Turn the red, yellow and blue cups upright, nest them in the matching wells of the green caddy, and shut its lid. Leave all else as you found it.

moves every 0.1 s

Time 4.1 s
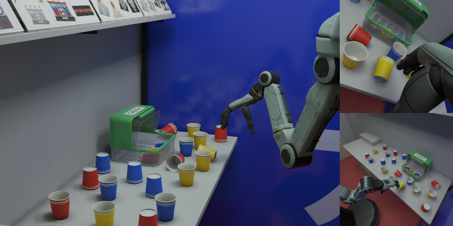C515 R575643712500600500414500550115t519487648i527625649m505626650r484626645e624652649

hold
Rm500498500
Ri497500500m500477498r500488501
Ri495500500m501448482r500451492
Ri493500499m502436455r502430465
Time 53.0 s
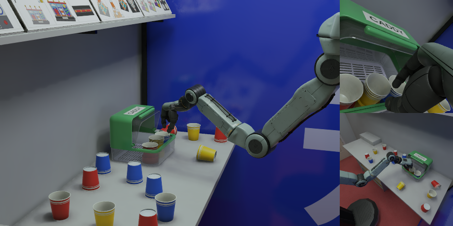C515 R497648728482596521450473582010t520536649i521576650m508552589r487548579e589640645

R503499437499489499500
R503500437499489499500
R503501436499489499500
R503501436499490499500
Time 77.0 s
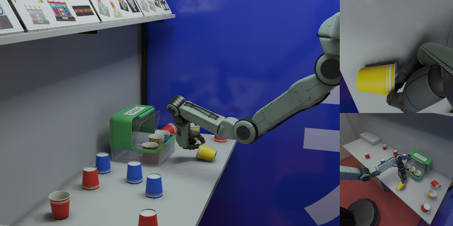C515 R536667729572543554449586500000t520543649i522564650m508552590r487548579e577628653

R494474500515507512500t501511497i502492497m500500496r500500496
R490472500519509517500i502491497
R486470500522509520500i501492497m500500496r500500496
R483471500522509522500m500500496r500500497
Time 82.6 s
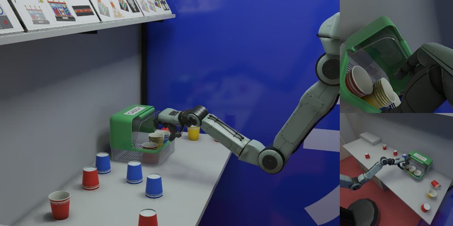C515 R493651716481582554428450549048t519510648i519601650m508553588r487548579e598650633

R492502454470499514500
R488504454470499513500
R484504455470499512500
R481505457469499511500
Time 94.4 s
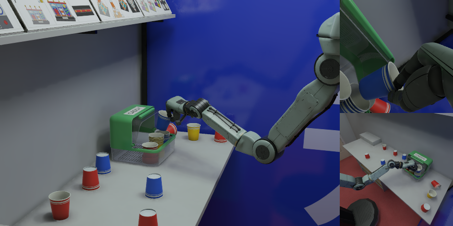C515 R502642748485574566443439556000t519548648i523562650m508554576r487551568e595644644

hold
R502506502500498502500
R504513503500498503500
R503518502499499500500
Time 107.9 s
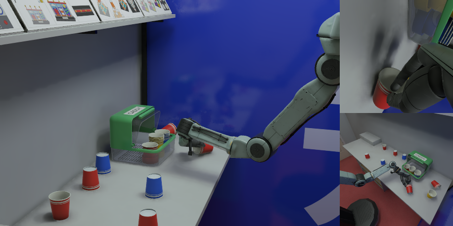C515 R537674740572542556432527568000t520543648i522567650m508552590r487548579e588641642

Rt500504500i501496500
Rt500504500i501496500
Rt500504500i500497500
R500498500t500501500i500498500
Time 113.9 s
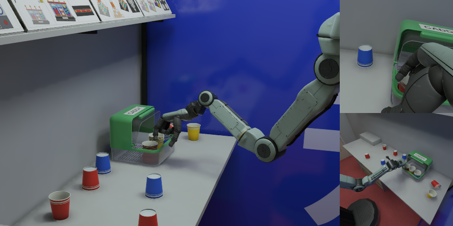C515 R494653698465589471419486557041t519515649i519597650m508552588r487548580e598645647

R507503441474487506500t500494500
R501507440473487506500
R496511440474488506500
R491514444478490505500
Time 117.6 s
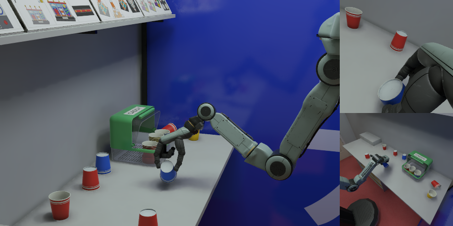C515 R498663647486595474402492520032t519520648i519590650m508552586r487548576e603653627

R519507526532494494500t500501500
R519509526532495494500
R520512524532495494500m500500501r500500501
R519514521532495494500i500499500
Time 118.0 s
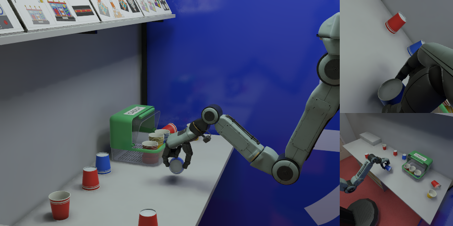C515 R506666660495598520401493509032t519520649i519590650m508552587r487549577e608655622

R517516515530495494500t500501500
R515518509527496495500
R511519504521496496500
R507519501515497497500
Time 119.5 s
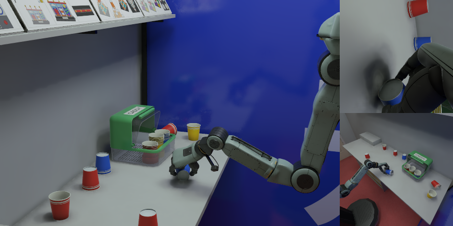C515 R514679667500579562400500500033t519519649i519591650m508552587r487549578e622659614

R500497499i500502500
R500490494t500497500i500503500
R500484488t500494500i500508500m500500501
R500482485t500491500i500510500r500500501
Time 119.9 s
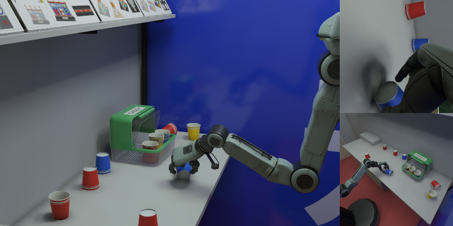C515 R514675664500579562400500500039t519516649i519595650m508552588r487549578e621659614

R500482486t500492500i500509500m500500502
R500489492500501500500t500496500r500500501
hold
Rr500500501
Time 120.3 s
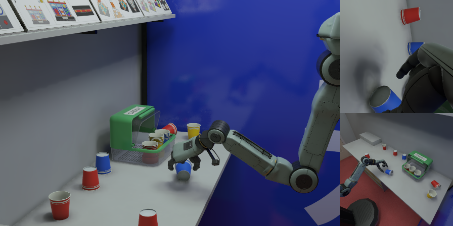C515 R514670660500579562400500500050t519509649i519603650m508552589r487549579e620659613

hold
hold
hold
Rt501500500
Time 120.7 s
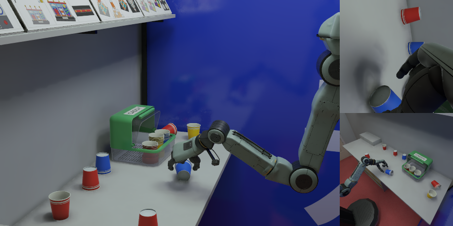C515 R514670660500579562400500500050t519509649i519604650m508552589r487549580e620659613

R500499501499500500500t501502500
R501493503495501501500t500506500i500496500
R501487506490503501500t500509500i501493500
R503482512484505501500t500511500i501490500
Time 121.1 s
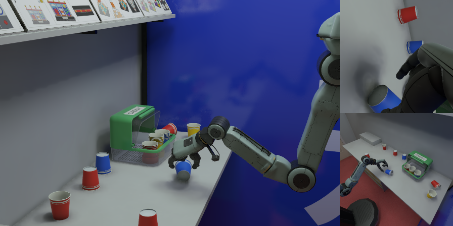C515 R514668661501583555400499502043t519514649i519600650m508552589r487549580e617658615

R504480518479506501500t500511500i500489500
R505480525475507502500t500510500i500489500
R506481531472509502500t500509500i500489500
R506485534470509502500t500509500i501489500
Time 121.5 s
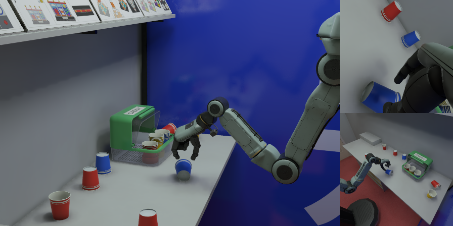C515 R517660670502598522401499513024t519527649i520586650m508552589r487549580e607654626

R506490535471509502500t500509500i500494500
R507497536471509502500t500503500i501494500
R507502535471509502500t500503500i500496500
R507509533471509502500i500496499
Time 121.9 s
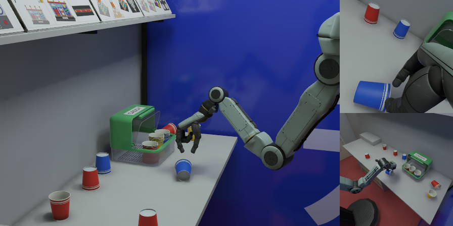C515 R519658683498597477403504526013t519533649i521578650m508552589r487549580e603648643

R506516531472509503500t501506498i501493498m500500498r500500498
R506522526473508503500t500502500i500499500m499500500r500499500
R505525520476507502500t500501500i500499500
R504525512480507502500t500503499i500497499m500500499r500500499
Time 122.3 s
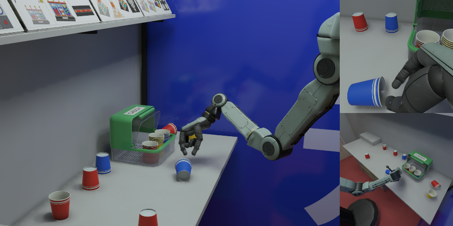C515 R522666693490580441407513533008t520537648i521575650m508552589r487548579e605644654

R503522504484506502500t500499500i500501500m500500501r500500501
R502516498489504501500r500500501
R502510495493503500500r500500501
R501505496496502500500
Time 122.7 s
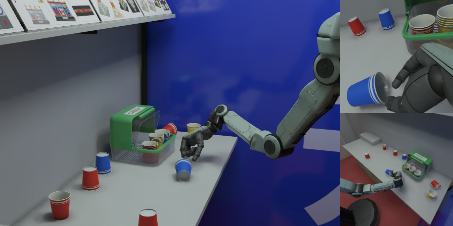C515 R522672693485567428408518536008t520536648i521575650m508552590r487548580e608644656

hold
hold
R500503490t500501500
R500507481t500504500i500497500
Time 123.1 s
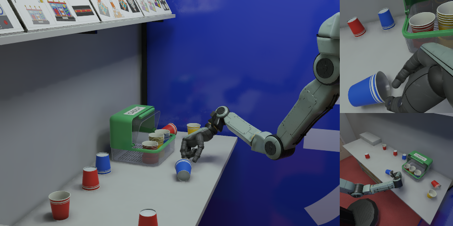C515 R522674691484566426409519536009t520536648i521575650m508552590r487548580e608645654

R501507480
R501505484t500504500i500497500
R500504490t499503500i500497500
R500502495500499500500t499503500i500497500
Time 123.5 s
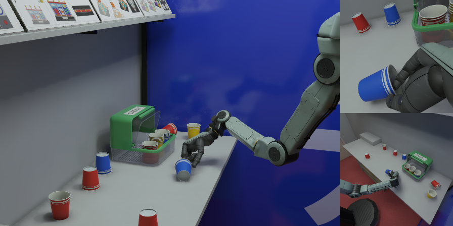C515 R523676684484566426409519537003t520541648i521572650m508552590r487548580e610649649

Rt500503500i501496500
R500500500t500503500i500496500
Rt500503500i500496500
Rt500503500i500496500
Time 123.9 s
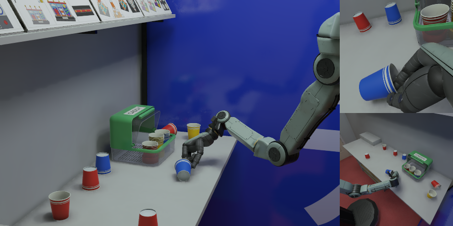C515 R523676684485566426409519536000t519544648i522567650m508552590r487548580e610649649

Rt500504500i500496500
R500499500i500496500
R500491500t500504500
R500481501502501500500t500501500i500499500
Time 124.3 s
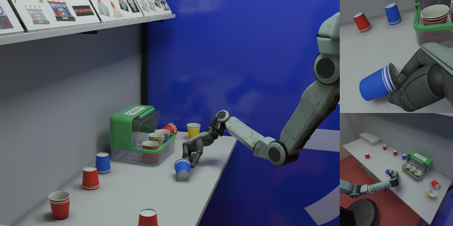C515 R523676684485566426409519536000t519547649i522564651m508552590r487548580e610649649

R500471506508503501500t501504498i501495498m500500498r500500499
R500465513515505501500t501507497i502491497m500499496r500500496
R498460524522507501500t501509496i502491496
R496458534528508502500t501509497m500500496r500500496
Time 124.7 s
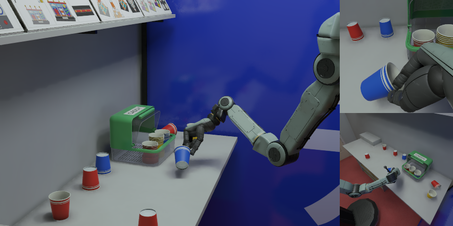C515 R522661691479580444412509546000t520548648i523562650m508551587r487548577e610649648

R494460542530509502500i501492497m500500496r500500497
R493465547531510502500m500500496r500500497
R491469551532510502500m500500496r500500497
R489474553532510502500m501500496r500501497
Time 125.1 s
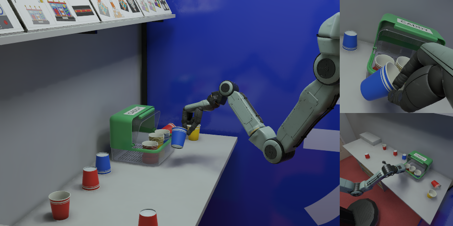C515 R519645713472595489419482556000t520548648i523563650m508552582r487548573e606646651

R486481552533510502500
R484487550533510502500m500500497r500501497
R482494545531510502500
R481501539528509502500m500501498r500501498
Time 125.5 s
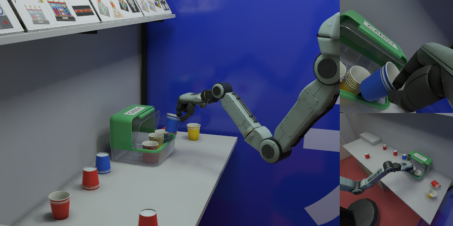C515 R514639734471590532427458554000t519548648i523563650m508552578r487550570e603646649

R481507529524507502500
R482510521520506501500m500502499r500502499
R483510512515504501500
R486508507510503501500
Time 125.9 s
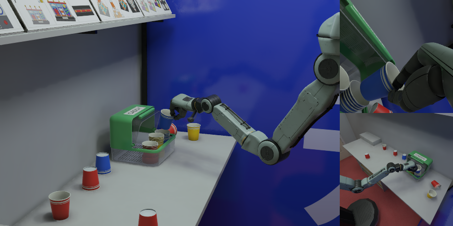C515 R506640748475575561433441545000t519548648i523563650m508553576r487551568e601646646

R492505503
hold
R500501500501500500500
hold
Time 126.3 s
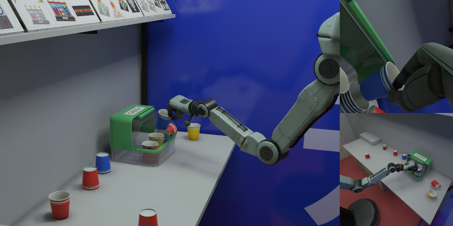C515 R504641749476571567434438542000t519548648i523563650m508554576r487552568e600646646

hold
hold
hold
R502501502497497502500
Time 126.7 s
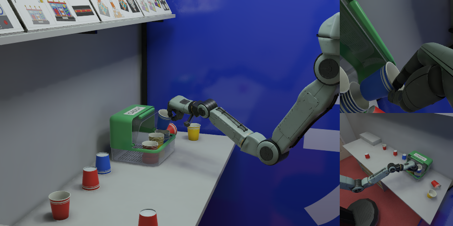C515 R503642749476571567434438542000t519548648i523563650m508554576r487552568e600646646

R504502504494494504500
R505506505493493504500
R503511504494494503500
R500515503496497500500
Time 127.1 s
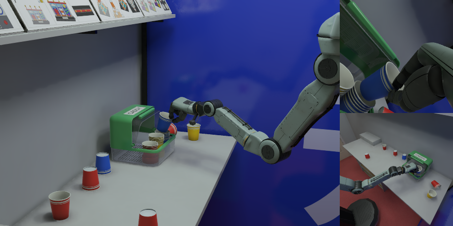C515 R505646751466575557433438542000t519548648i523563650m508554576r487552568e602646648

R496516502496499495500
R492514503495500487500
R488511504494500482500
R488511504494500482500
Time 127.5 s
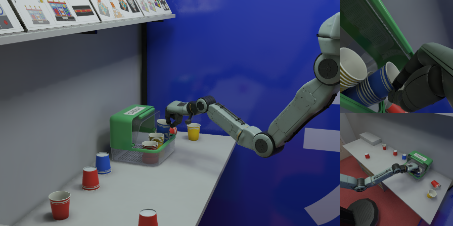C515 R501652752482584551423456546000t519548648i523563650m508554576r487552568e597641653

R490512503494500485500
R494513502496500491500
R498511500
R500507499
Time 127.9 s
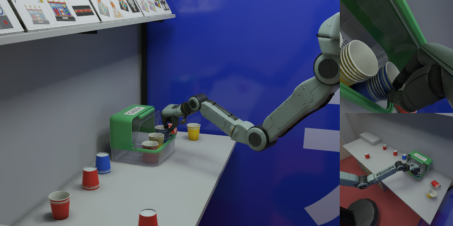C515 R500658753492588546418467548000t519548648i523563650m508554576r487552568e591636657

Rt502508498m500500499
hold
hold
R500500500t501504499i500496499
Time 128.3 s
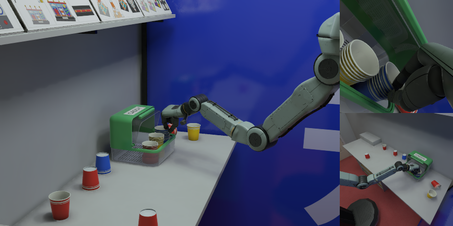C515 R500658753492588547418467548000t520548648i523563650m508554575r487552568e591636656

Rt500500499i500499500m500500501
Rt500499500i500501500
hold
Rt500499500i500501500
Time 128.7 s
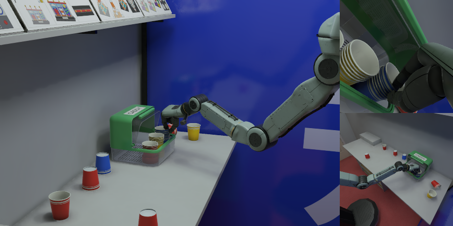C515 R500658753492588547418467548000t519546648i522564650m508554576r487552568e591636656

R499499501i500501500
R499498501t500495500i499506500r500500501
R498495501t501490500i499510500m500498504r500498505
R499487499t500488500i498513500m500499504r500497508
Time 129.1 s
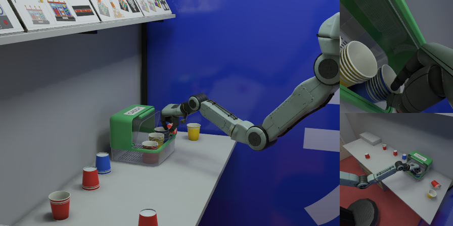C515 R499656753492588547418467547004t520540648i522571650m508553579r487550571e590635657

R500479497t500487500i498513500m500499508r500497508
R501480492497498501500t500488501i498512500r500499506
R501486484492494503500t500488501i499512500r500500504
R502492472489492504500t500488500i499511500m500500503
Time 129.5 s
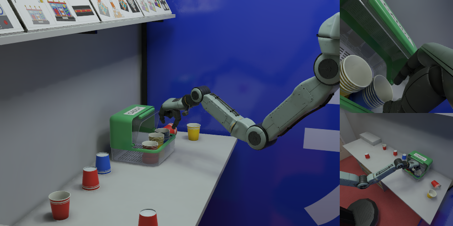C515 R499649747486591540417468545026t519525649i520587650m508552585r487549579e590635658

R501494459487491504500t500488500i500511500m500500503
R500495447486491504500t500488500i500511500
R499495439486490503500t500489500i500511500m500500503
R498498436486490502500t500491500i500509500
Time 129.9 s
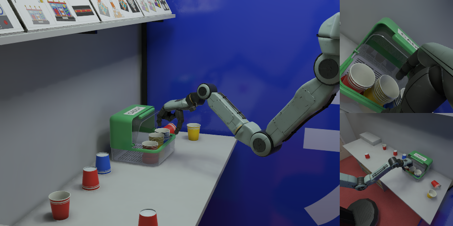C515 R498647722477595519412471539047t519510649i519601650m508552589r487549579e594640652

R497499436486490502500t500495500i500506500
R496499436486491501500
R494499436486491500500
R494501436487491500500
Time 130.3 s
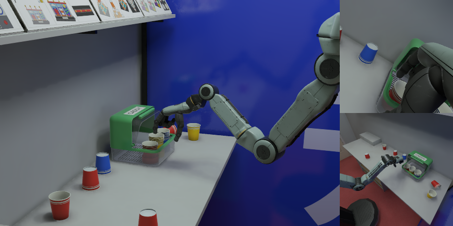C515 R496646694474596497408476532053t519507649i519605650m508552590r487549579e596644645

R494501436487491500500
R493502435487491499500
R492502436488491499500
R492503436488491499500
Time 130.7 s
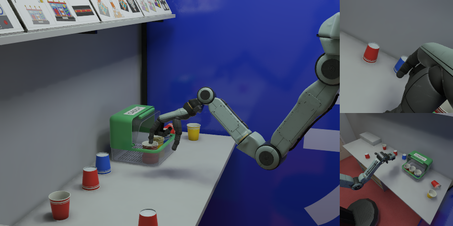C515 R493647665476594478405481523053t519507649i519605650m508552590r487549579e596647637

R492504435488491499500
R492504435489491498500
R491505435489491497500
R490506436488491497500
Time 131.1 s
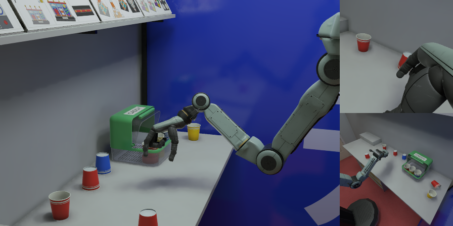C515 R489649636483590460402487513053t519507649i519605650m508552590r487549579e595649630

R490507436488491498500
R491507436489491498500
R491508436490491497500
R490509436490491496500
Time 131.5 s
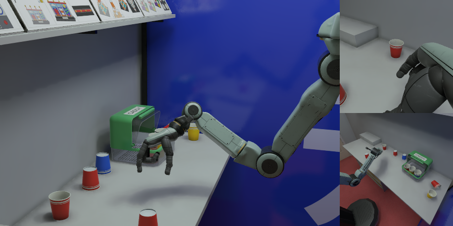C515 R485652607494583445400493501053t519507649i519605650m508552590r487549579e592649623

R490511436489491496500
R491513439490491496500
R492514443491491496500
R493514451492493496500
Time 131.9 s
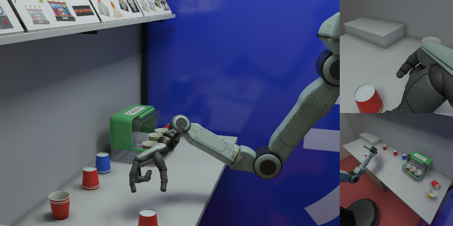C515 R482657580508575434401499487053t519507649i519605650m508552590r487549579e587647617

R495514460493494497500
R498513472495497499500
R500511482498499500500
R501506491
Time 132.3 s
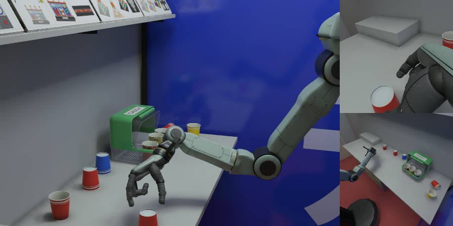C515 R481662570513571431402500482053t519507649i519605650m508552590r487549579e586646613

hold
hold
hold
R500507495t500503500i500498500
R502513490t500506500i500494500
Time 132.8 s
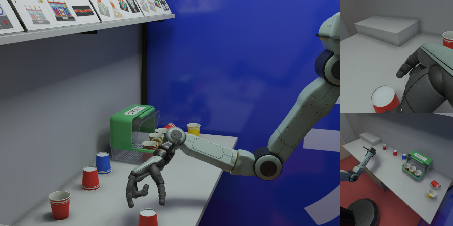C515 R481663568512571430402500483053t519507649i519605650m508552590r487549579e586646612

R503515488t500509500i500491500
R502513489500501500500t500511500i500489500
R501510491t501500500i500499500
R501506494t500504500i500495500m500500498r500500499
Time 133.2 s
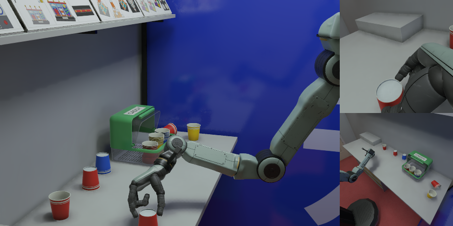C515 R482668564512571430401500483038t519517649i519595650m508552590r487549579e588648610

R501503497t500500499i500497500m499500500r500500501
Rt500504500i500495500
Rt500499500i500499500m500500501r500500501
Rt500504500i500495499m500500499r500500499
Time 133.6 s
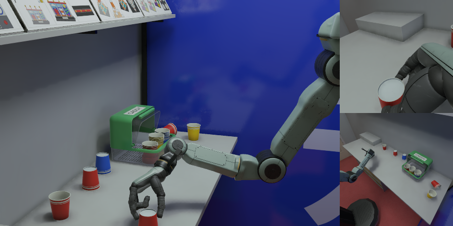C515 R482670563512571430401500483035t519518649i520592650m507552589r487549580e589648610

Rt501508499i501491499m500500497r500500496
Rt500511499i501489499m500500496
Rm500500496r500500496
R500499500t500511499i501490499m500500496r500500497
